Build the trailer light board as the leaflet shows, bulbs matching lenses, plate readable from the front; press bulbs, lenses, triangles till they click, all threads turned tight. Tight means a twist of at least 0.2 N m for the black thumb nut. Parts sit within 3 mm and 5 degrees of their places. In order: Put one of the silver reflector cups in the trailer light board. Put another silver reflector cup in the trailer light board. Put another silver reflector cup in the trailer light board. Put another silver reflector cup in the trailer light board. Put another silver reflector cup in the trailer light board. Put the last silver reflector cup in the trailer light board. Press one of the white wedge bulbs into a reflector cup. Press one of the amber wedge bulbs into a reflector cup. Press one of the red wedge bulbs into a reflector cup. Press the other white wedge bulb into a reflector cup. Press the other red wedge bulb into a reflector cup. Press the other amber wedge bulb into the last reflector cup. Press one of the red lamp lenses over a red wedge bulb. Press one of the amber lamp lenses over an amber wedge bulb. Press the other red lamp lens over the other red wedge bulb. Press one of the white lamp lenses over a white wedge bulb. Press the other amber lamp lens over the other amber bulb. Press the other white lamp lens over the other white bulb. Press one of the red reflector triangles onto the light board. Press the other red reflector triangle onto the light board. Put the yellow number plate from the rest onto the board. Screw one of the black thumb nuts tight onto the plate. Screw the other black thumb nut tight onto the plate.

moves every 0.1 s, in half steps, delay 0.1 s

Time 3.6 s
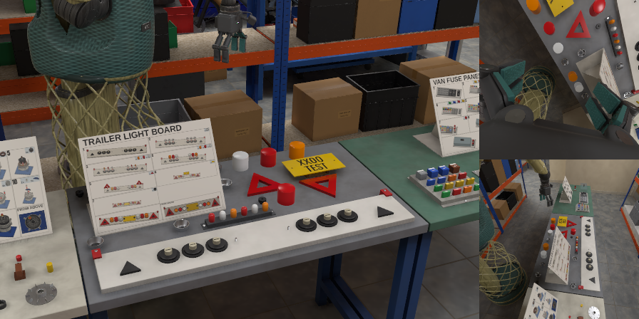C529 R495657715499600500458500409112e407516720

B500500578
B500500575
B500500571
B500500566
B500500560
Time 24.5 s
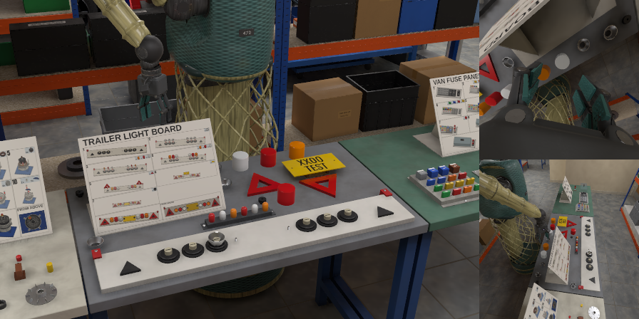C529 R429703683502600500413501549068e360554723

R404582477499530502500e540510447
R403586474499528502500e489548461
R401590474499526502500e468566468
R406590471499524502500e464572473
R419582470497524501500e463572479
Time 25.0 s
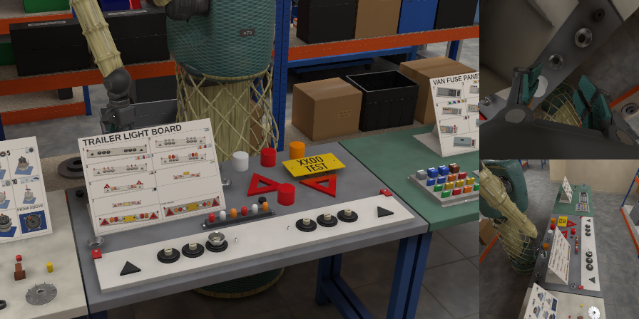C529 R402726677501600501430500571068e366559711

R430574475497520501500e463570485
R443562482499516502500e468562489
R454548486499514502500e472554493
R468536487499510502500e477540497
R482522491497506501500e482530502
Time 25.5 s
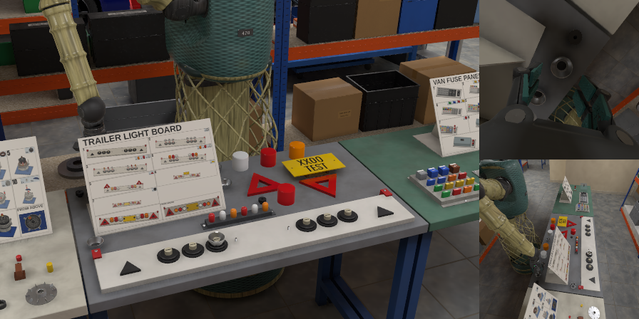C529 R383746670501600501444500583068e357577708

R491512496e488520502
Re490512503
hold
hold
hold
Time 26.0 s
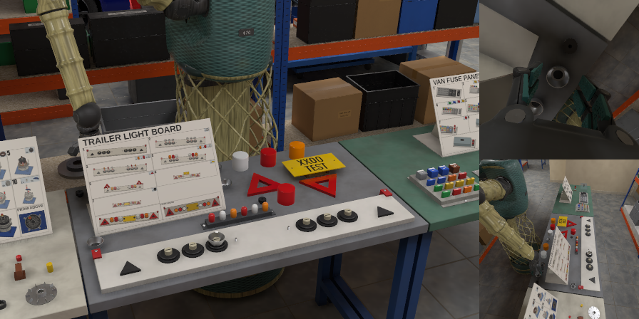C529 R380749668500600500446500584068e355580707

hold
hold
R498502499
R500500500
hold
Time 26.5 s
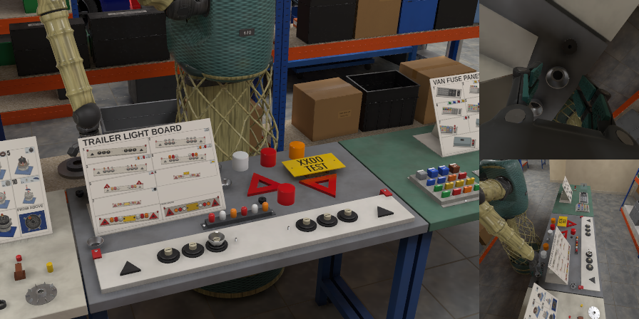C529 R380750668501600500446500584068e354581708

hold
R506512500
R508526501
R504534501e496532488
R500534500e496534490
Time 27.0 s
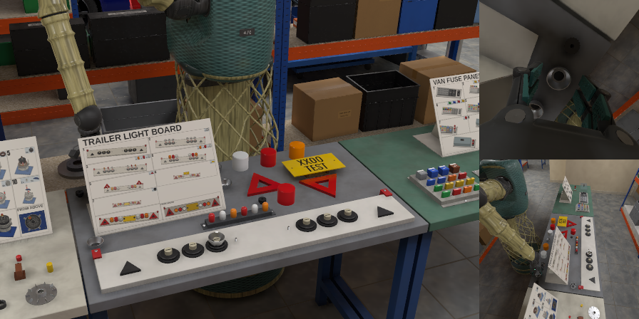C529 R381753668500600500446500584068e355583706

R499528502e497526490
R502516501
hold
hold
hold
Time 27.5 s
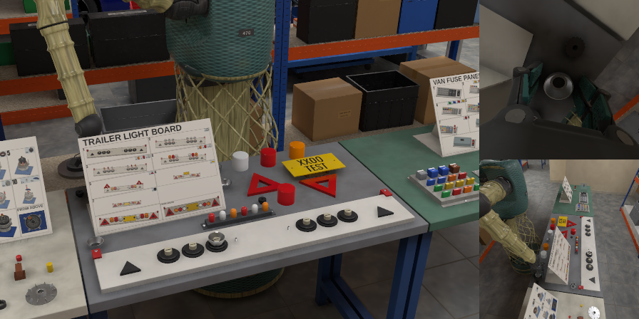C529 R381759668501600500446500584068e354589704

R503498503
hold
R505498504
R505498504
hold
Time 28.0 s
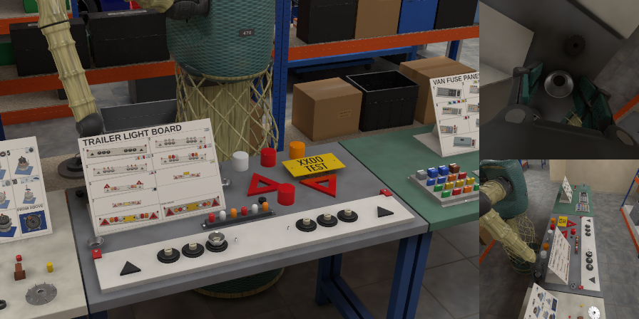C529 R381758669500600500446500584068e355588703

hold
hold
hold
R504498501500500500467
hold
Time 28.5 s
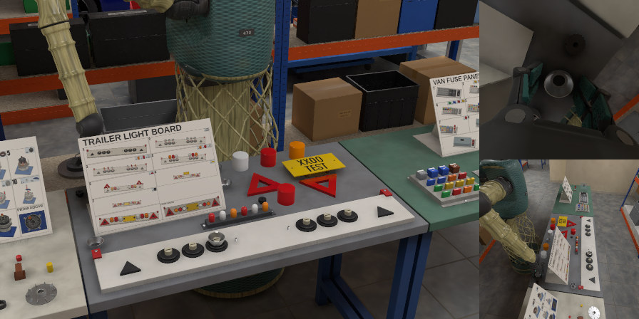C529 R381759669500600500446500584068e355589703

hold
hold
hold
hold
R500492500
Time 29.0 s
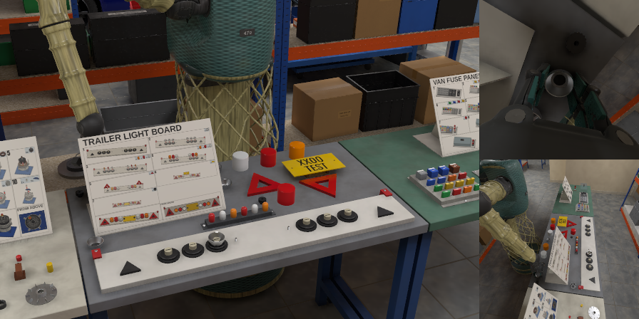C529 R382759669501600500446500584045e354589703

R500474500500498500500
R502452501499494502500e504460517
R504430501499488502500e501444530
R504410500502484501500e519420529
R507390498502480501500e544396524
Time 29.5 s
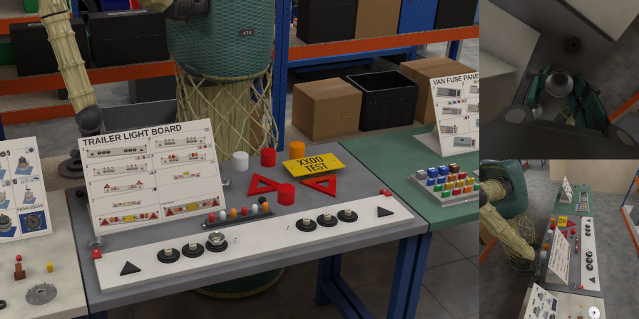C529 R381749668500600499442501582045e355580707

R509378495502474501500e555386528
R509374495502472501500e548392543
R512372492502468501500e539404554
R514374486502464501500e540412557
R518378477502458501500e543420554
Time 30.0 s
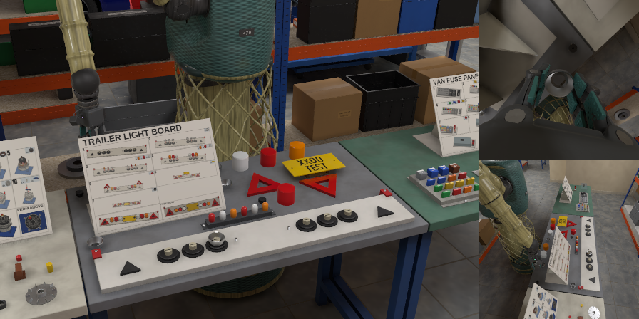C529 R383717667500600500424500565045e369550717

R522386466502452501500e546428546
R530400458502446501500e548442532
R538418453500440500500e546458514
R545438447500436500500e529480498
R553460437500432500500e498510488
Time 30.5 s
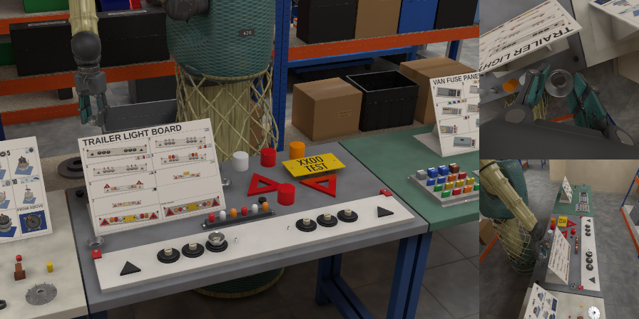C529 R390688658500600500403500523045e381532728

R557482428500426500500
R558498420501422498500
R562512413501418498500
R566526410500418500500
R566540410498422499500e488580422
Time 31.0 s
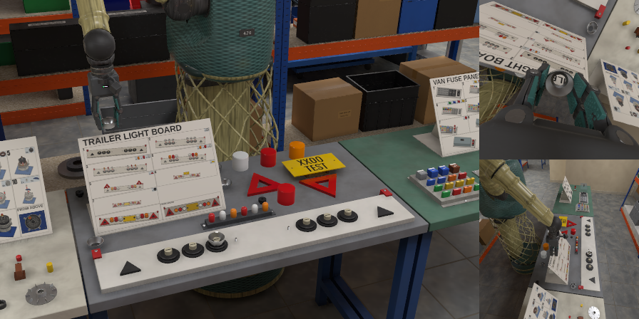C529 R405683637500600501412501453045e378542719

R565552412498426499500e495584421
R558562418496432499500
R555570421496438499500e539566419
R555574425498444499500e558560418
R562578426498450499500
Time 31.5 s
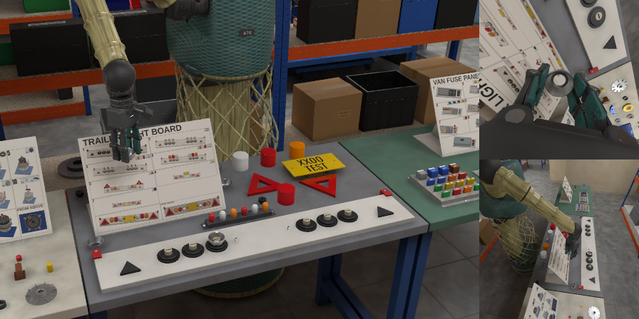C529 R421698614500600501462501408045e381563696

R561584427496454499500
R557588428496456499500
R553590431496458499500
R554590433496462499500
R555586438496468499500
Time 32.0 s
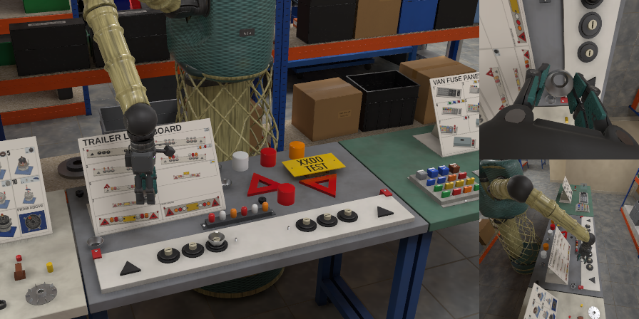C529 R437721594500600501506501400045e397586675

R549578446497472501500
R539568455497476501500
R532556463496482499500
R524542473496486499500
R517526483498492499500
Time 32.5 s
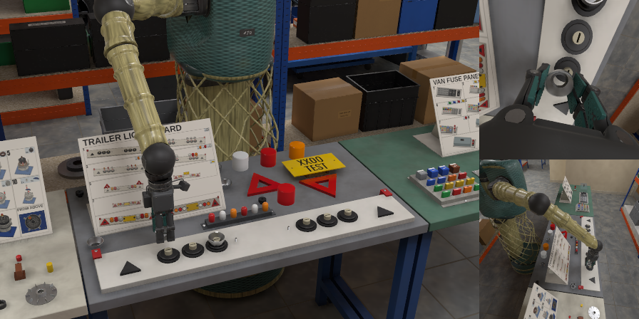C529 R449741579500600501531501405045e411608665

R512514492498496499500e506520496
Re496512499
R502502501
hold
hold
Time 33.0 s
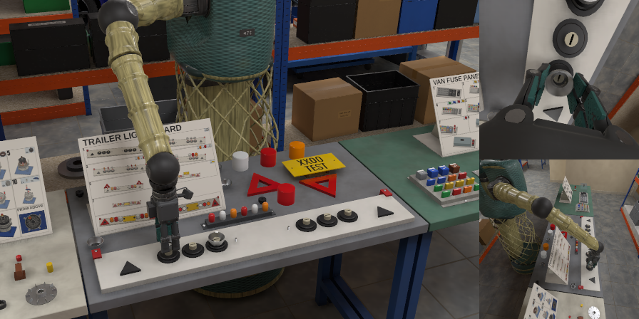C529 R451745576500600500535500406045e413613663

hold
hold
R499498502
R496498500
hold
R502498501
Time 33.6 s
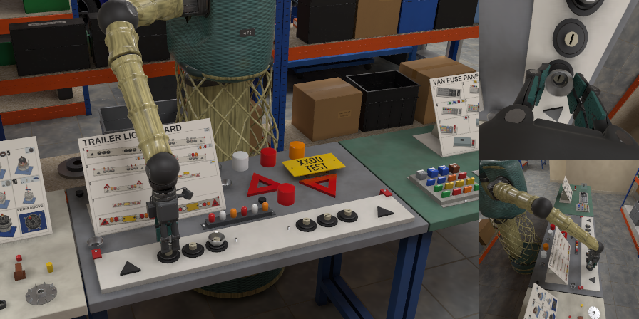C529 R451745576500600500535500406045e413613663

hold
hold
R502506501
R502514501
R500520500
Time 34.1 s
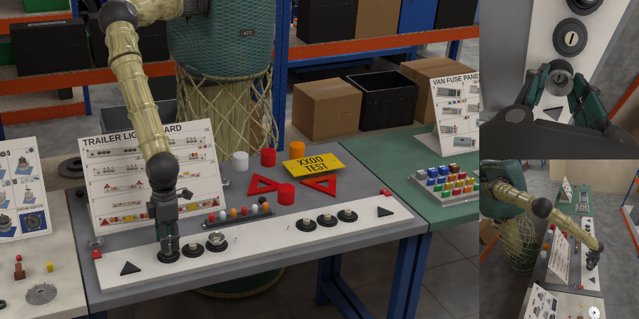C529 R451746576500600500535500406045e413614663

R500518500
R502516501
R502518501
R502512501
R502504501499500502500
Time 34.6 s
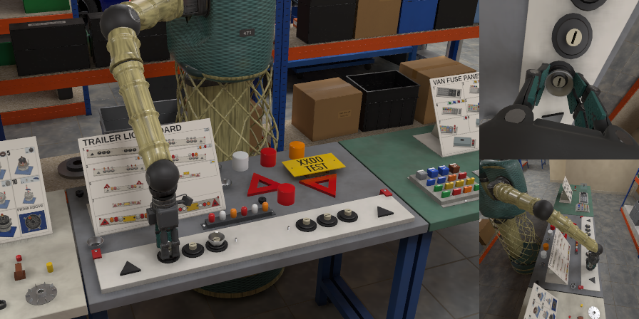C529 R451751576501600500535500406045e414618663

hold
hold
R502500501500500500524
hold
hold
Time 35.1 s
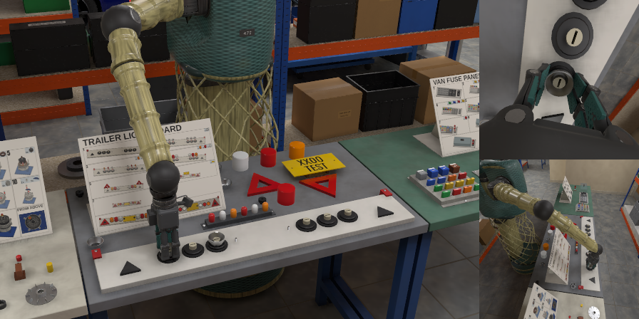C529 R451752576500600500535500406049e415618662

hold
R501494503
R499480502500498500500
R495466502500494500500
R480460507500482500500
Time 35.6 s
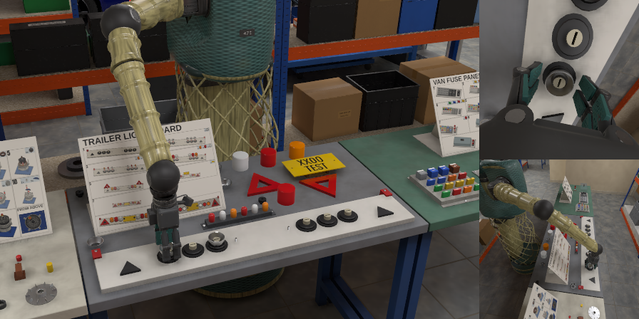C529 R451750576500600500535500406069e415616663

R457460515500466500500
R430466524502450501500
R409474529502438501500
R394486533500430500500
R387496535500424500500e396506545
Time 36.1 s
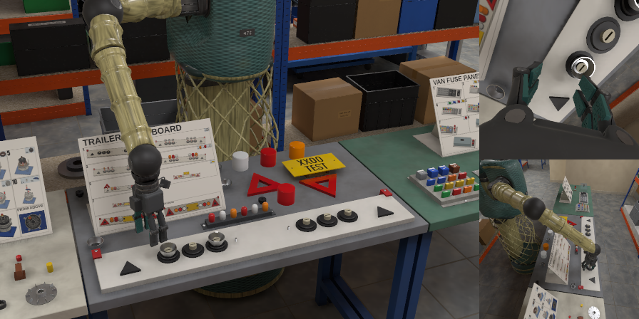C529 R436741581500600500567500426069e399609668

R387508535502424501500e402520547
R394518533501430503500e417526542
R407526528499440502500e435526534
R422528523500452500500
R439526519500466500500
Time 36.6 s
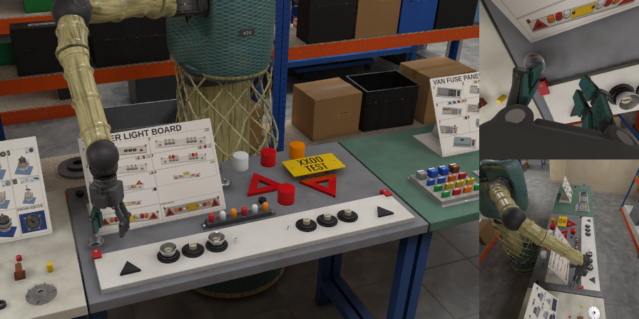C529 R407744589500600500599500484069e374614680

R455522515500478500500
R473514509499488502500
R485508505499494502500
hold
hold
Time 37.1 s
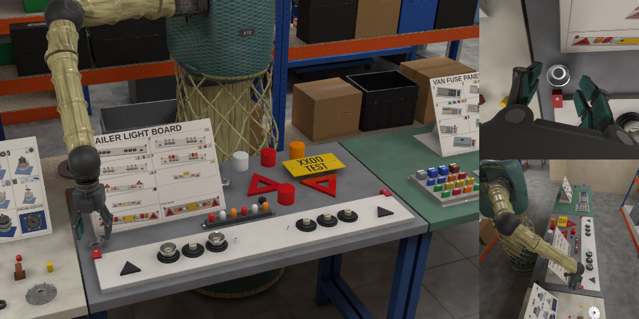C529 R395750592500600500600500504069e368618683

hold
hold
R502512501
R502524501
R502532501
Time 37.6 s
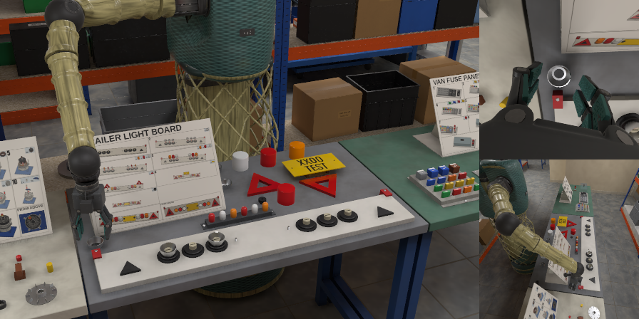C529 R395751593500600500600500504069e369618683

R502532501
R502524501
R502514501500498500500
hold
R501500503500500500500
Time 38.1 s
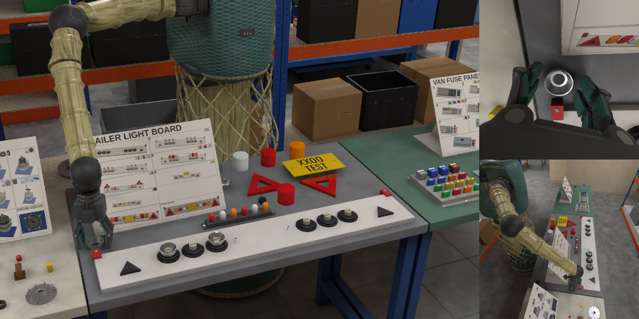C529 R395758592500600500600500505069e372622681

hold
hold
R502500501500500500467
hold
R502498501
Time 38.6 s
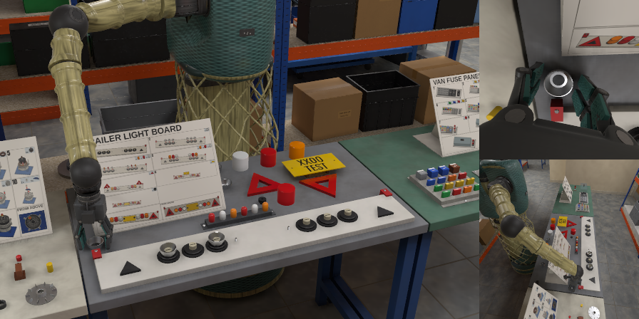C529 R396758592500600500600500505055e372623681

hold
R502496501
R504482501500504500500
R509466504500508500500
R531452508500518500500e493470508
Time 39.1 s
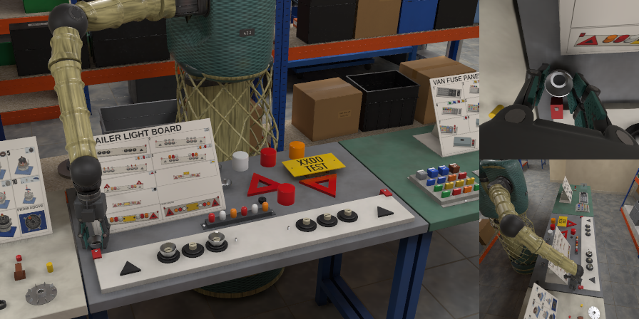C529 R396756593500600500600500503045e371621681

R555442513500530500500
R579440518500542500500
R596442519502552501500
R610452509502556501500
R619462498502558501500e567464466
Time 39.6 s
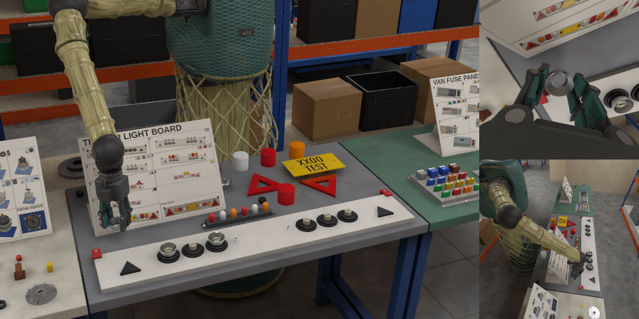C529 R415741596500600500594500466045e374608681

R623478482502560501500
R620494468501558498500
R615506459499554497500
R609514457498552499500
R599516462498546499500
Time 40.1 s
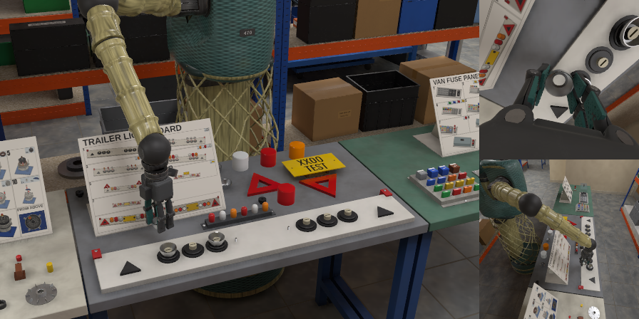C529 R447739589500600501563501422045e398603670

R587516470498538499500e578524473
R569518482498528499500
R549520489498520499500
R531516493498514499500
R518512498500508500500
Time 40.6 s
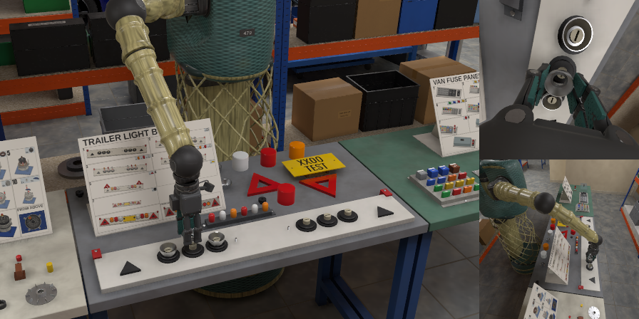C529 R466744583500600500537500407045e419609663

R508504501
R504500501
hold
hold
R500498500
hold
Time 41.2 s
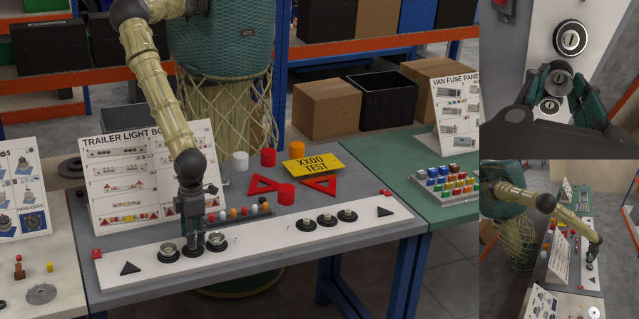C529 R468745583500600500535500406045e422610662

hold
R500498500
hold
R500498500
hold
R502498501
R502504501
R499512502
R499518502
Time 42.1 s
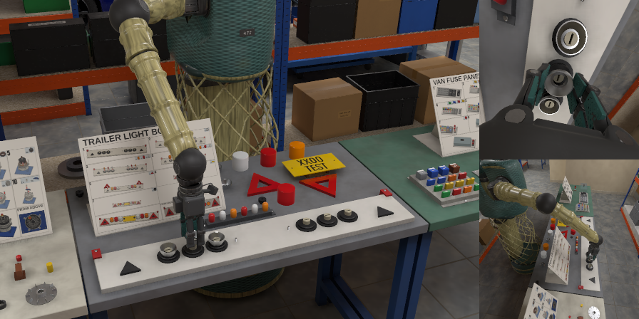C529 R468745582500600500535500406045e422610662

R499520502
R501520503
R502518501
R502512501
hold
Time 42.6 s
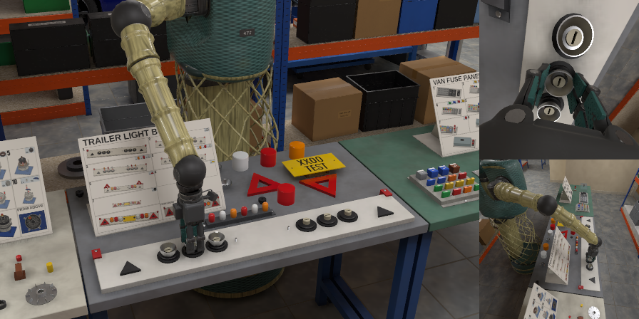C529 R468751583500600500535500406045e423614661

hold
R502500501
R502498501500500500524
hold
hold
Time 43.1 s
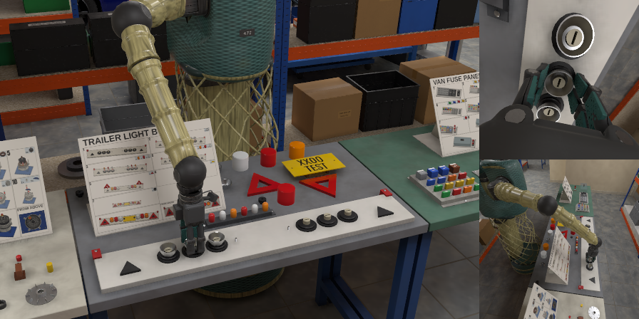C529 R468751583500600500535500406057e423614661

R502498501
R502496501
R502484501
R500470500
R500460500
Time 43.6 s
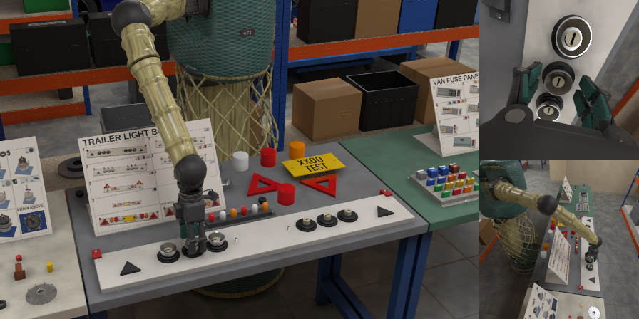C529 R468749582500600500535500406069e423613661

R501460503
R501470503
R500482500e492490503
R500482500e490494503
R500476500
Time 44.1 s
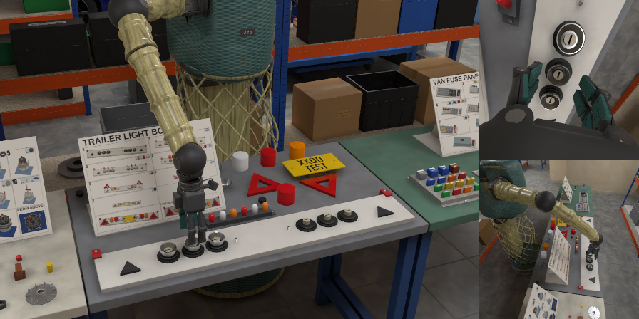C529 R468741582500600500535500406069e421607662

R501478503
R501482503
hold
hold
hold
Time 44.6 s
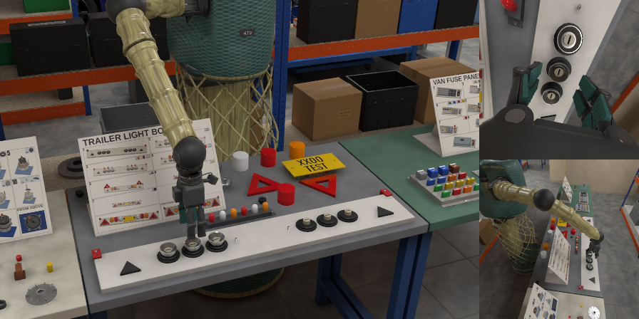C529 R468737583500600500535500406069e420604663

R502498501
hold
Re480516501
Re462530502
Re458538503
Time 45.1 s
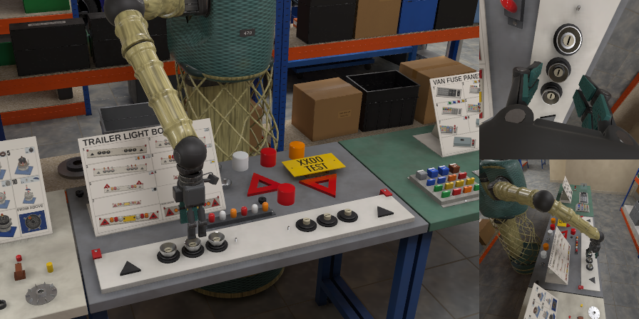C529 R468737583500600500535500406069e418606663

Re457540505
Re459542505
Re464542505
R501500503e465544506
Re467546506
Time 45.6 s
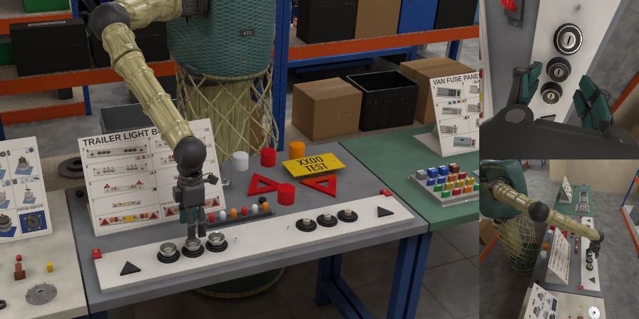C529 R468737583499600500535500406069e407616665

R499502502e469546507
R497500501e474540507
R500498500e485522505
R504500501e495510502
R504498500500500500500
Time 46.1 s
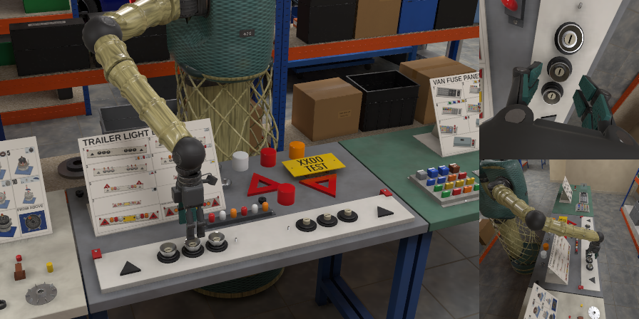C529 R468737582500600500535500406069e400627666

hold
hold
R495486513500502500500
R488472530500504500500
R478454545500506500500
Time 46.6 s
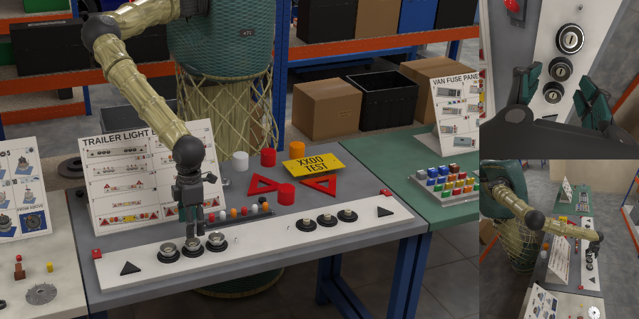C529 R467735584499600500534501406069e399626667

R470440559500508500500
R464426574500512500500e416458544
R460418585502514501500e408462554
R458414589503516499500e410462559
R459412592503520499500e412466564
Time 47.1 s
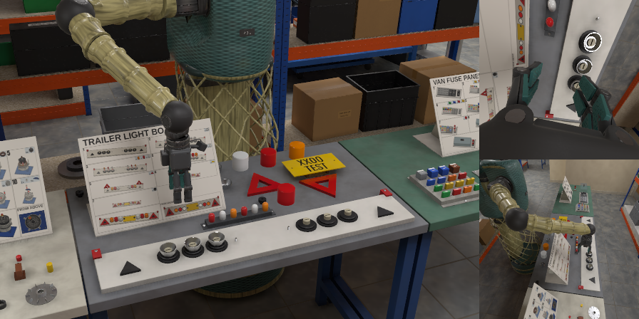C529 R458717603500600499524499403069e379615677

R463412593502524501500e415474568
R466414596504528501500e419482569
R472418597504536500500e429492564
R473424595504544500500e433496566
R461436599502550501500e430510573
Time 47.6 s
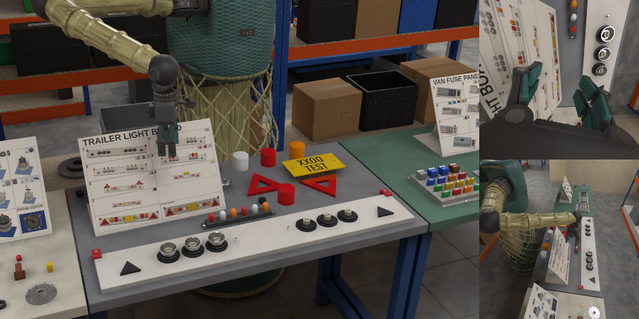C529 R448694628501600499496499400069e355609696

R446448603502554501500e423530586
R431462604504552501500e422548594
R422472600504550500500
R421484591504546500500
R423498581504540501500
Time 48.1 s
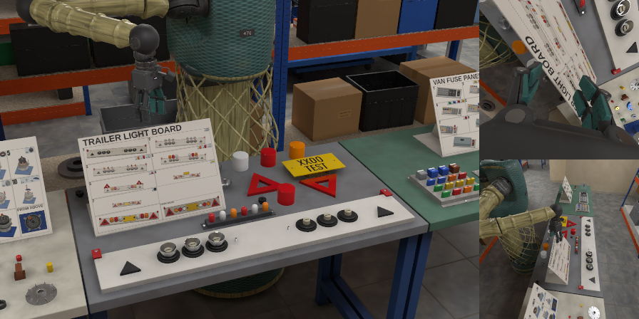C529 R430682655501600499451500413069e333619721

R430524569504538501500
R438552559502536501500
R447582548501536503500
R454606540503536503500e480542567
R467620530502532501500e490524548
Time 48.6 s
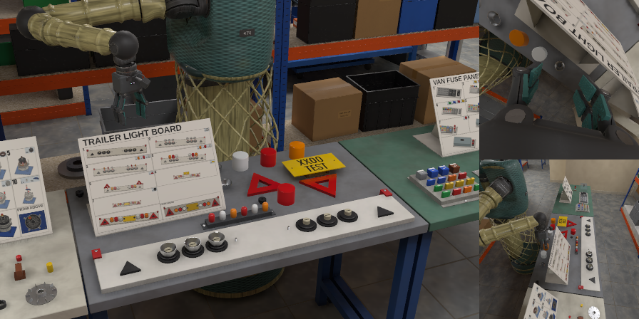C529 R413696672500600500423500436069e321640747

R476626518500528500500
R483626510500526500500
R489624506500522500500
R493614502499518502500
R496600500497514501500
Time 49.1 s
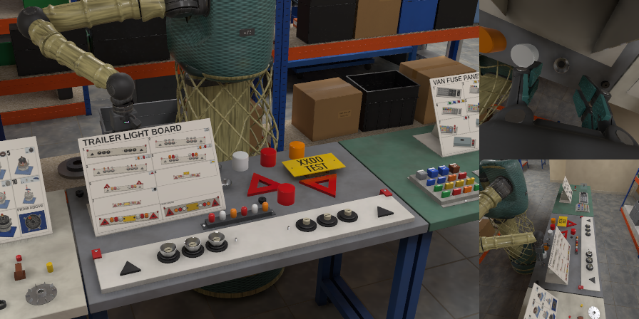C529 R407731675500600501410501457069e320643752

R499580497498512499500
R501560498498508499500
R501538496498506499500
R501524498
R500510500
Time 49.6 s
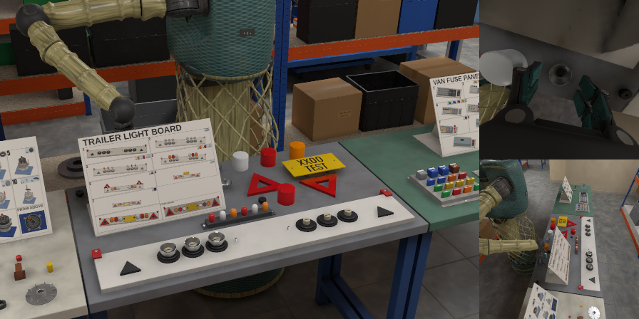C529 R407749675500600500406500465069e323637742

hold
hold
hold
R501512498
R500524496
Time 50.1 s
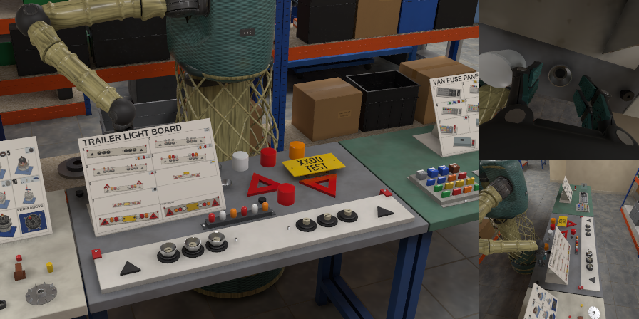C529 R407750675500600500406500465069e323637742

R500532496
R500534500
R499524502
R499512502
R502506501
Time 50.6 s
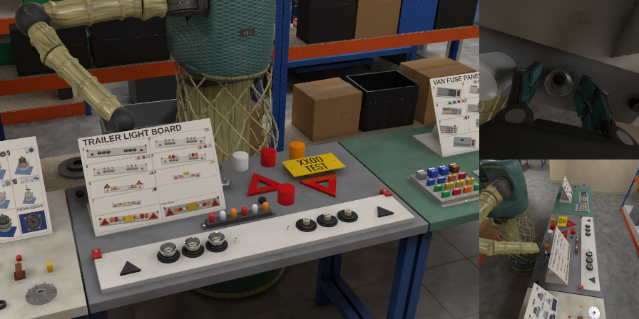C529 R406758674500600500406500465069e326634735

hold
hold
hold
R501498503500500500466
hold
